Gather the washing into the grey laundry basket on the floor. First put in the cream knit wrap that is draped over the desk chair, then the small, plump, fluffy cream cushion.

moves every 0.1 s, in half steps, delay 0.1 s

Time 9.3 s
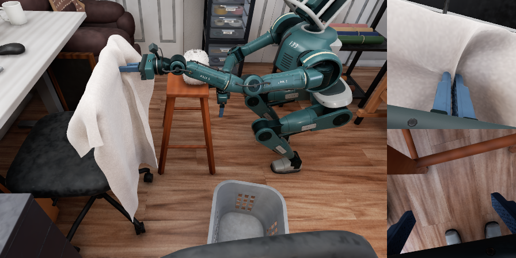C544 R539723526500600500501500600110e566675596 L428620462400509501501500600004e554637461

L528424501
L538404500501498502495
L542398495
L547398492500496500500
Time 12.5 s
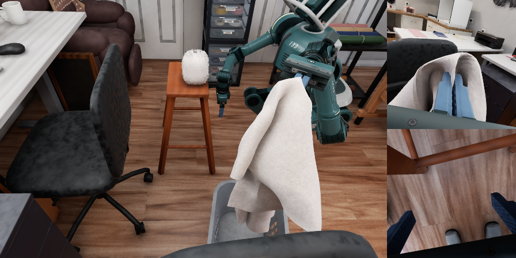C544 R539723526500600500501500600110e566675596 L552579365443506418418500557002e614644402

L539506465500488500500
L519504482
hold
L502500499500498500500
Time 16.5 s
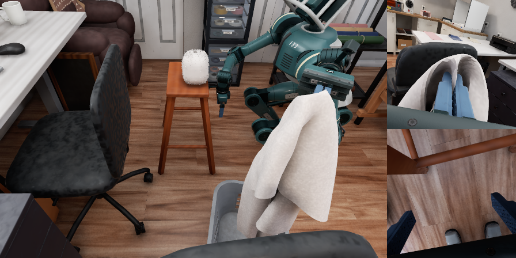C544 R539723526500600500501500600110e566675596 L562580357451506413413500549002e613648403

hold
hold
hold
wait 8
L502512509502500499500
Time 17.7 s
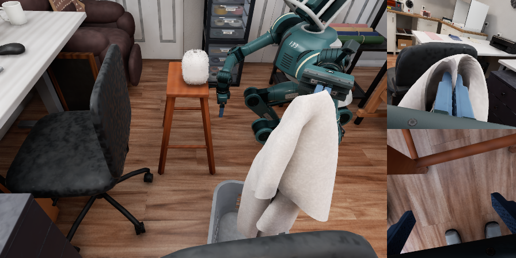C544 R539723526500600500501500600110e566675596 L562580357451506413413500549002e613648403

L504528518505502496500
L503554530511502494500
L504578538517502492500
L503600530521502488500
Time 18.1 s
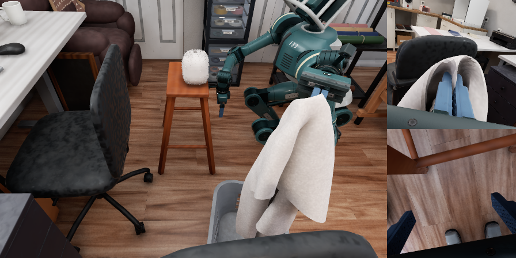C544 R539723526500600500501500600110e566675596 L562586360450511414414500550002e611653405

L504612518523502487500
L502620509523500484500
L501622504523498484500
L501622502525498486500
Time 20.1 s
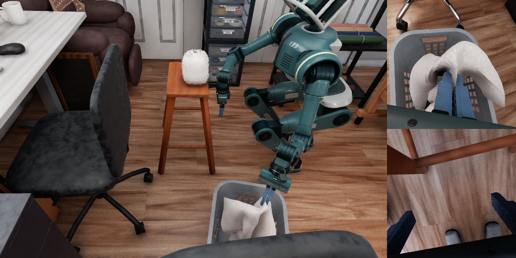C544 R539723526500600500501500600110e566675596 L563711368469580449414500552002e624703446

L501600514508502497500
L501598514506502495500
L501598514505502496500
L501592517504500499500
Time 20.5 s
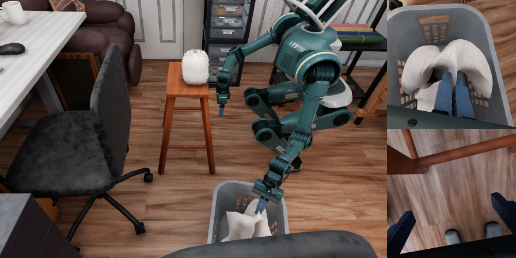C544 R539723526500600500501500600110e566675596 L563733371472584454415500553002e626706452

L502594519504500499500e519502508
L502592519503502498500e525498496
L501590517503502498500e524496489
L499588518504502499500e514498489
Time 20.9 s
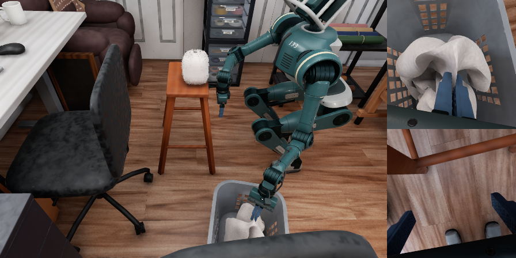C544 R539723526500600500501500600110e566675596 L564753375473586457416500554002e630707454

L502590519503502498500e501500494
L502592519503502498500e488500501
L502590519e478500502
L502588519502502499500e473498498
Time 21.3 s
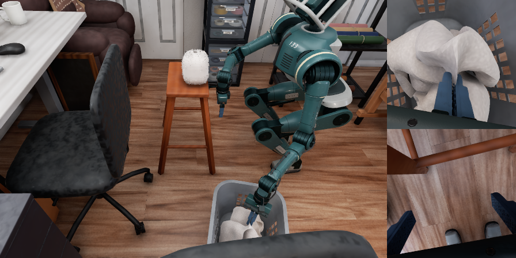C544 R539723526500600500501500600110e566675596 L564773378473587460416500555002e630706453

L501582517503504498500e468496495
L500562513
L499538508
L501518504
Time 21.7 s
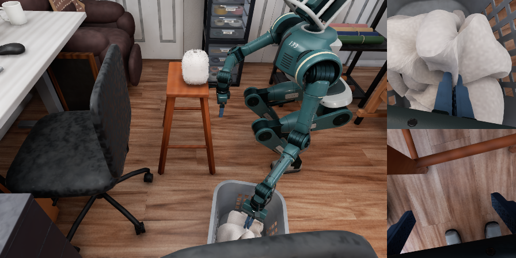C544 R539723526500600500501500600110e566675596 L564790382474588462418500557002e624706452

hold
L500500500
hold
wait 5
L500500500500500500540
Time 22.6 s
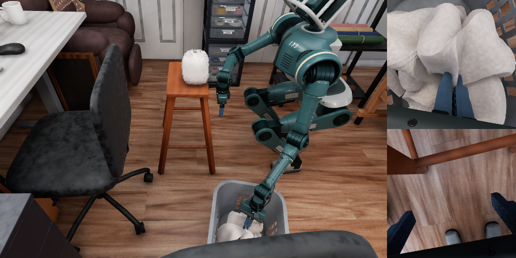C544 R539723526500600500501500600110e566675596 L564792382474589462418500557002e623705451

L500500500502500499540
L500502500502500499540
L500500500500500500540
L500500500500500500540
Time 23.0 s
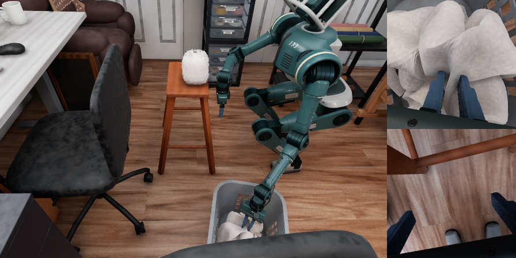C544 R539723526500600500501500600110e566675596 L564792382474589462418500557024e622705451

L500500500500500500540
L500500500500500500540
L500500500500500500540
L500500500500500500540
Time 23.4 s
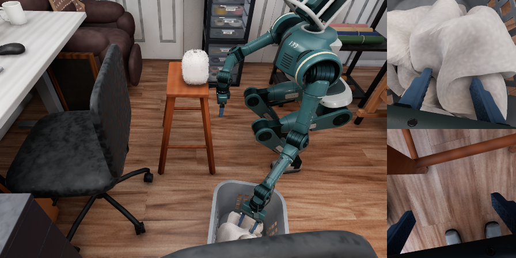C544 R539723526500600500501500600110e566675596 L564792383474589462418500557060e622705451

L500500500500500500540
L499500498500500500532
L500500500
hold
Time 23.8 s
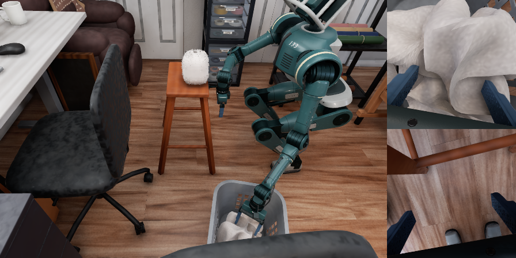C544 R539723526500600500501500600110e566675596 L564792382474589462418500557096e622705451

hold
hold
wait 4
L501486502
L502470503
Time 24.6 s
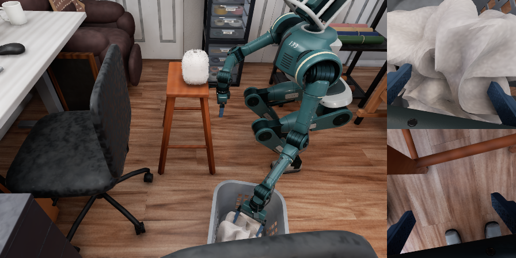C544 R539723526500600500501500600110e566675596 L564792383474589462418500557110e622705451

L505444504498500501500e546506510
L506420508e562502502
L501402512500502500500e570494486
L495394514503504500500e556490481
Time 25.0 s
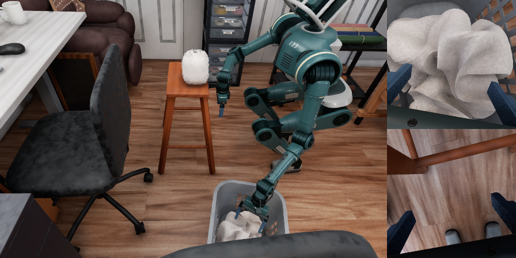C544 R539723526500600500501500600110e566675596 L565781383474588461418500557110e631706453

L489392516502508499500
L482390516502512499500
L474394518503516498500
L466396519503518498500
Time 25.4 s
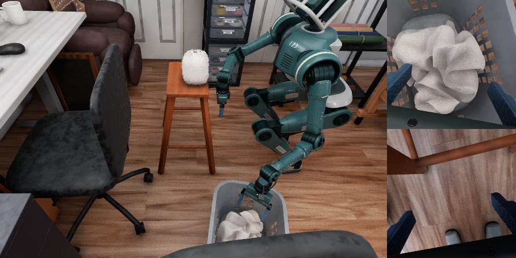C544 R539723526500600500501500600110e566675596 L563757387472589463421500561110e640704450

L459398519503520498500
L456396519502522496500
L456398522504522495500
L458400525505522496500
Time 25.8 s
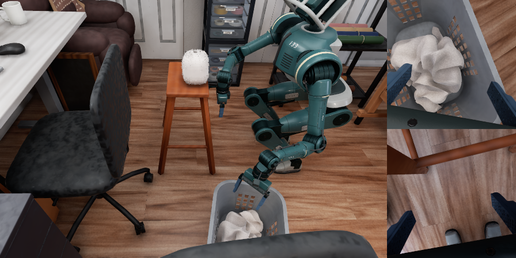C544 R539723526500600500501500600110e566675596 L555735391469590469430501572110e637701442

L461400531503522498500
L463398537502522499500
L468402543503522500500
L471404548501524502500
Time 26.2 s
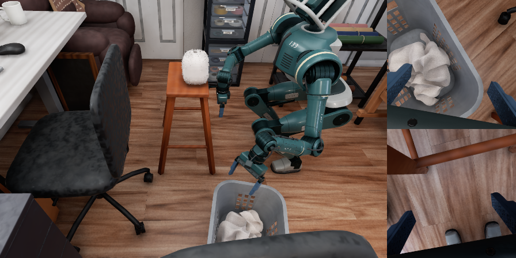C544 R539723526500600500501500600110e566675596 L546713398467591476443500582110e628697433

L473404554500524503500e464466460
L475408560500522503500e477448444
L480408566501522504500e487434434
L484414571501522504500e490426435
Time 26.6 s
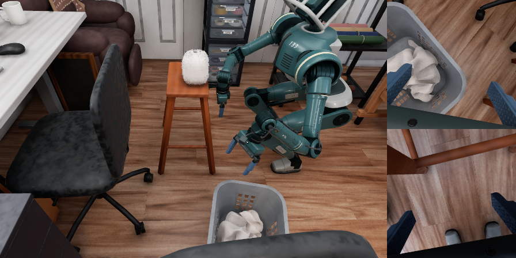C544 R539723526500600500501500600110e566675596 L541693409462591482457500590110e621689425

L487416578499522506500e488418436
L490418579501520507500e487412441
L491420580501520507500e485402445
L491422583501522507500e480396455
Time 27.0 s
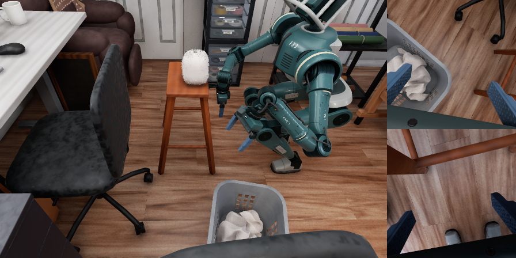C544 R539723526500600500501500600110e566675596 L538674425456589488472499596110e618672411

L493428582501520507500e465412474
L491430580502518506500e442450497
L490432584502516506500
L487432591502516503500e402480531
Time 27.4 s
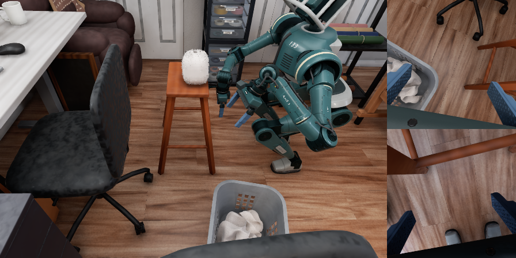C544 R539723526500600500501500600110e566675596 L537658442450587493486500599110e610654405

L490436594501516502500e405458534
L489438597501514502500e413446532
L491446599503512500500e418440541
L490448601502512499500e425432543
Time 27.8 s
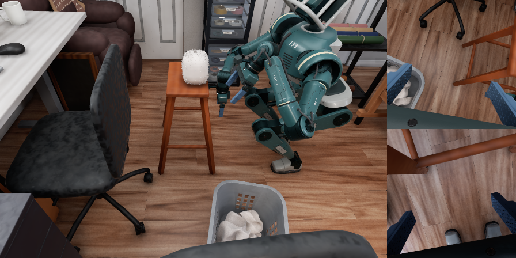C544 R539723526500600500501500600110e566675596 L535644462449586499497499600110e589647413

L490452604502510496500e430424550
Re500502500 L489458603504508495500e439422555
L490464607502506493500e447418559
L490468607504504492500e457418562
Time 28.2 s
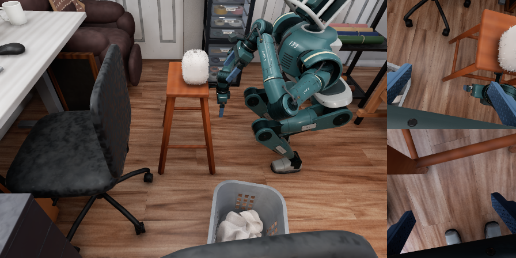C544 R539723526500600500501500600110e566675596 L532634484451587504504498600110e574631424

L490472607504502489500e464416568
L488478608504502489500e473418572
L489482610504500489500e479422577
L488486608504498489500e478440586
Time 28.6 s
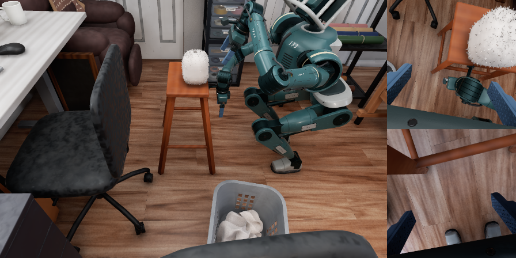C544 R539723526500600500501500600110e566675596 L530628508458591506505496600110e566612439

L487486604506498488500e476462592
L489488597504500489500
L492492575504500492500
L496496546504500495500
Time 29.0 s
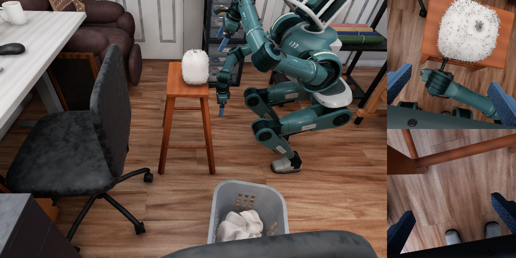C544 R539723526500600500501500600110e566675596 L528625530466594508503493600110e561603458

L497498522
hold
L498500501
L500500500500500500500
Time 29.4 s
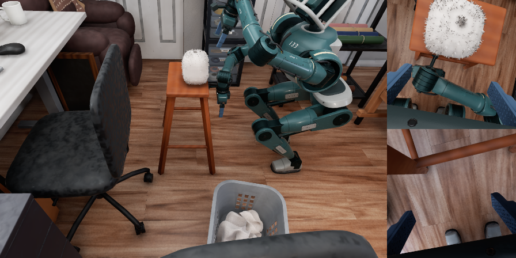C544 R539723526500600500501500600110e566675596 L527625536469595509503492600110e560602464

L499500498
L490502500502500499500
L477506503503500498500
L459512506506502495500
L442518507507502492500
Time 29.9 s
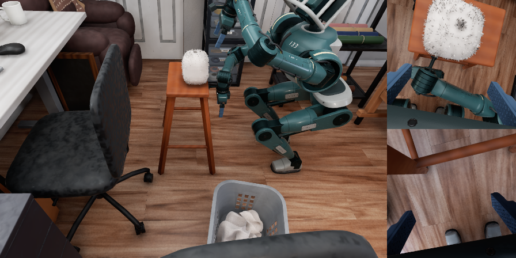C544 R539723526500600500501500600110e566675596 L525625537470595510503491600110e560603465

L431522508508502491500
L428522508511502491500
L431526508509500493500
L438530508508500494500
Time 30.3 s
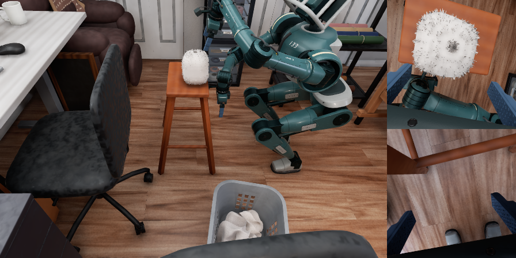C544 R539723526500600500501500600110e566675596 L511629538476596516504484599110e557608469

L458536508506500495500e495516514
L479542506
L494544505
L499544506498500501500
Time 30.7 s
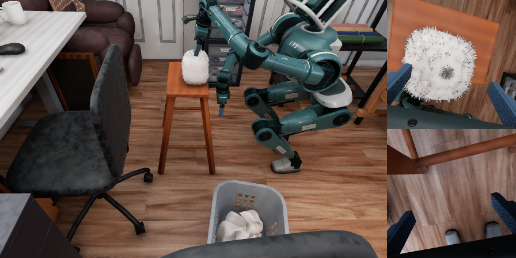C544 R539723526500600500501500600110e566675596 L502637540480596521503480598110e556612473

L499540508493500501500
L500538513490502500500
L501538514484500499500
L501536512480500500500
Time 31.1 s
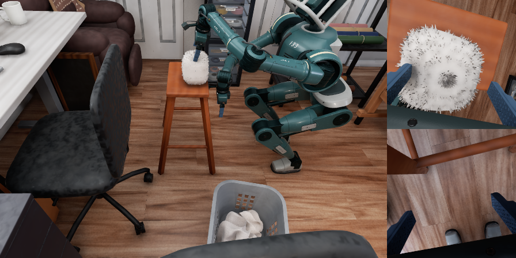C544 R539723526500600500501500600110e566675596 L501645541479597516503484599110e555615475

L500534510476500501500
L501532507474500500500
L501532507473502498500
L501530507473502498500
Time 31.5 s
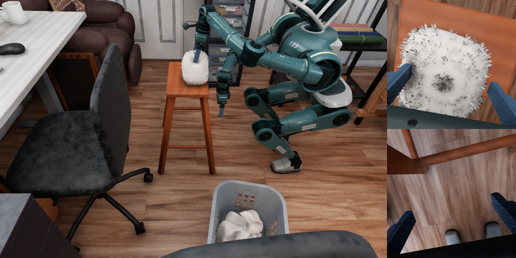C544 R539723526500600500501500600110e566675596 L501650542478598496502504600110e555614484

L501528507479500499500
L501524507484500499500
L499520506492500499500
hold
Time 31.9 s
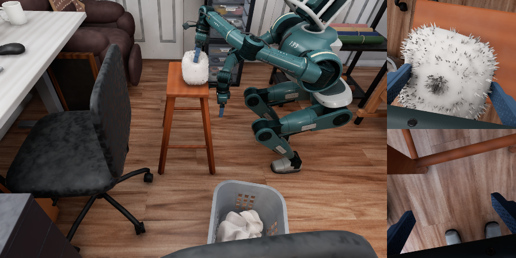C544 R539723526500600500501500600110e566675596 L501653542478595477502524597110e557614495

hold
L501516504505502496493
hold
hold
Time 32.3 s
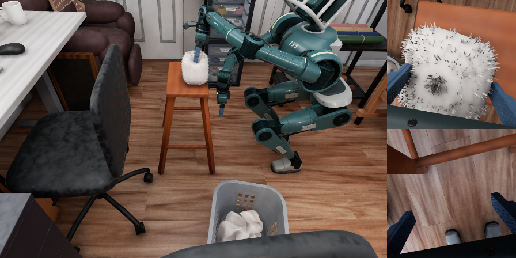C544 R539723526500600500501500600110e566675596 L501653542478594475503526596108e558614497

L501514504504500499493
hold
L501514504504500499493
hold
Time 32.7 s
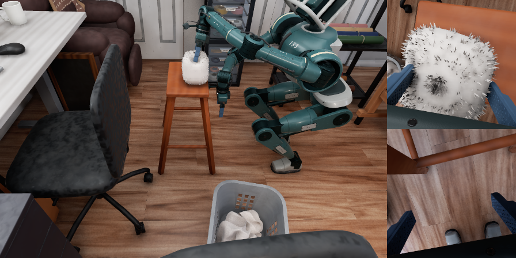C544 R539723526500600500501500600110e566675596 L502653542478594475502527596101e558614497

L498514504505500496493
hold
L501516504506502498493
hold
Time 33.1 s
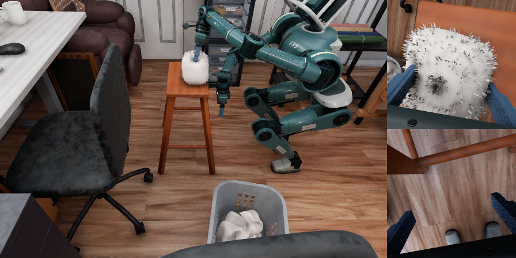C544 R539723526500600500501500600110e566675596 L501653542478594475502527596094e558614497

hold
L499514506503500498493
hold
hold
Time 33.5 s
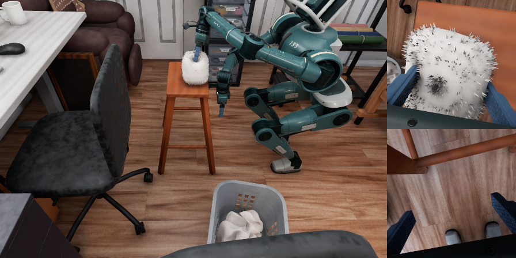C544 R539723526500600500501500600110e566675596 L502653542478594475503526596089e557614497

hold
L500504503506500498494
L499488498506498498500
L499460488504494499500
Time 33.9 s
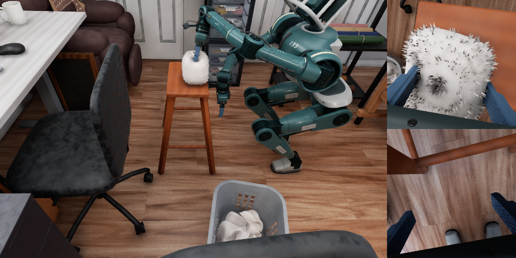C544 R539723526500600500501500600110e566675596 L502652542478594475503526596087e558613497

L500436477506492501500e508462484
L502430448505488504494
L506444417505484504500
L508470400504482505500e500470393
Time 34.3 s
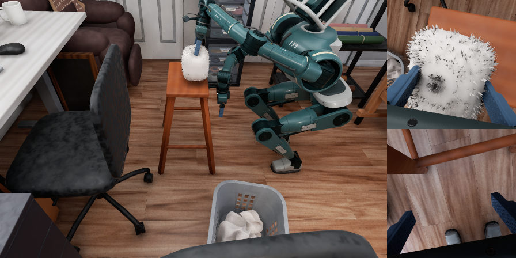C544 R539723526500600500501500600110e566675596 L502641536478595476497524597085e558607492

L512490392504482505500e510466386
L514504391502482503494e516474391
L512506392502484503500e519490397
L515508392502484503500e521502400
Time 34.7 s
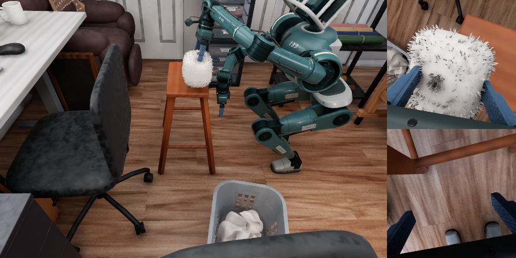C544 R539723526500600500501500600110e566675596 L504638514478595476483520596084e560601469

L516514391502482503500e525508402
L522520394502482503494
L526526396502484503500
L529536401502484503500
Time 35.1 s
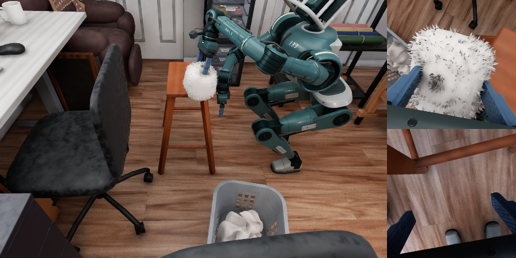C544 R539723526500600500501500600110e566675596 L507641491478594476471518594083e565603447

L532542407501484504500
L537550411500484503494e549528423
L539556414501486502500e553530428
L541560420502488503500e556536431
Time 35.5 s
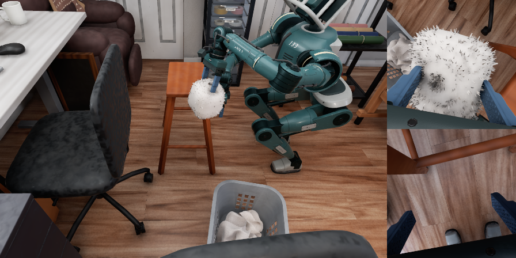C544 R539723526500600500501500600110e566675596 L514650470478594474460515590082e574609428

L543564426502488503500e558538437
L546566429502488503494
L546568429502488503500
L546568429501488502504
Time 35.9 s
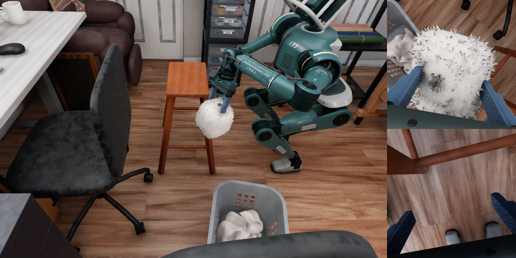C544 R539723526500600500501500600110e566675596 L523664454478594474451512586081e587617414

L544568430501488502500
L546568429502488503500
L546566429502488503504
L546568429502488503500
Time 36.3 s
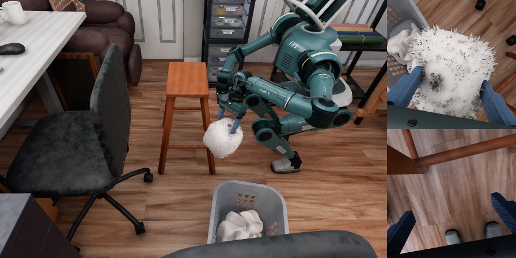C544 R539723526500600500501500600110e566675596 L533679438478594473443510582080e603626405

L546568429502488503500
L544568430502488503500
L544568430501488504500
L544568430500488503500
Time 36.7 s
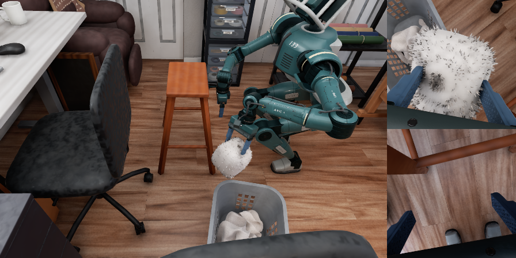C544 R539723526500600500501500600110e566675596 L543693423478594473436507577079e619632400

L544568430501488502500
L542570434502488503500
L540576438502488503500
L537580443501490504500
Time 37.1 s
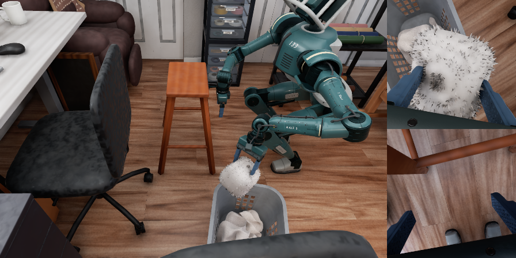C544 R539723526500600500501500600110e566675596 L552709408479594472429505571079e631634400

L533580451501490504500
L532582457501490502500
L528586461501492502500
L523588467501494502500
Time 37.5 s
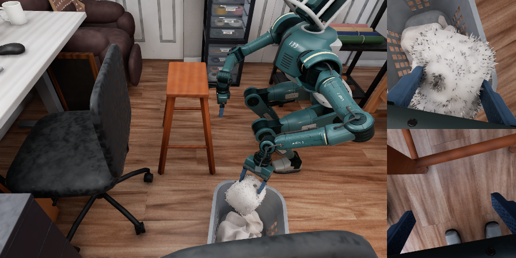C544 R539723526500600500501500600110e566675596 L560726397479594472424503565079e633635400

L520590474501494502504
L516590482501494502500
L516590485
L513588490500496500500
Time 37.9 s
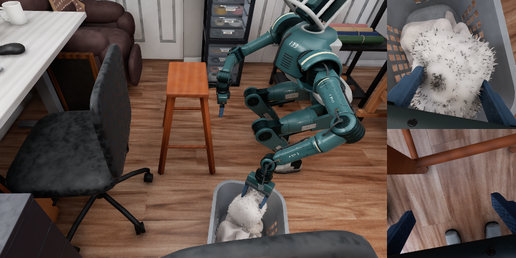C544 R539723526500600500501500600110e566675596 L564746391479594472421501562078e623637400

L508588494
L506590498501498502500
L506586501501498502500
L506586501
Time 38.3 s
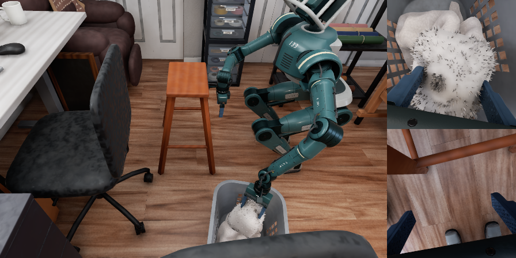C544 R539723526500600500501500600110e566675596 L566765389479594472420501560078e610647403

L503578500498498501500
L503560500
L503536500500498500500
L500518500
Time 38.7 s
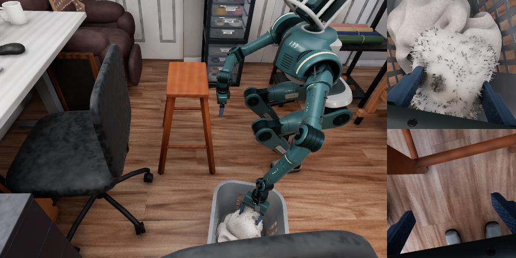C544 R539723526500600500501500600110e566675596 L567782389479593471419500559078e604660410

hold
hold
hold
hold
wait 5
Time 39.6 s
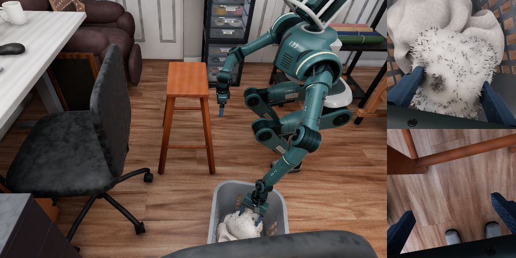C544 R539723526500600500501500600110e566675596 L567784389479594471419500559078e603662411

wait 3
L501490502500500500532
L502474503
L504452505
L506432508
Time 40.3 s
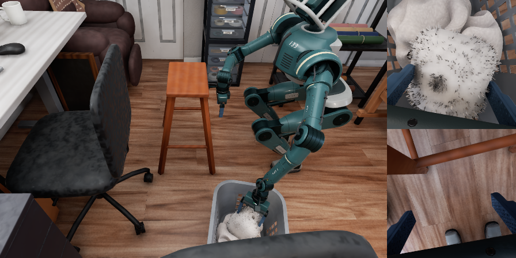C544 R539723526500600500501500600110e566675596 L567780390479594471419500559106e604660409

L506414508
L506404508
L503400508498500501500
L501396504
